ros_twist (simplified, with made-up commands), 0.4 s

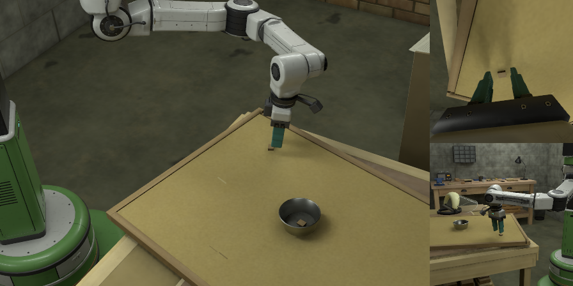R 712 -346 74, -13 4 -99, -33 -94 0, 38. Camera 352 -1715 1258, 10 76 -64, 98 -20 -8

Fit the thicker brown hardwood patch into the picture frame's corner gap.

twist: {linear: {x: 0.000, y: -0.001, z: -0.004}, angular: {x: 0.01, y: 0.01, z: 0.00}}
gripper: {position: 0.038}
